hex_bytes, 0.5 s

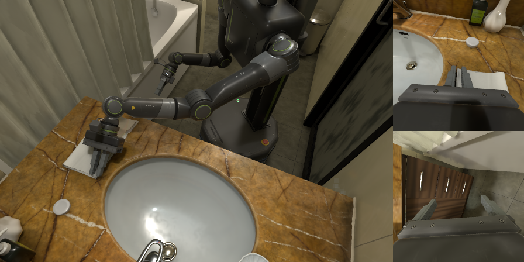R -170 958 931, -45 57 -69, -6 75 66, 110. L -285 705 339, -23 57 -79, -96 1 29, 13. Camera 1527, 3 81 58, 100 -4 0

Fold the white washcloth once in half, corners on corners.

80080080080080080000091B7F76FD7F48097F06CC
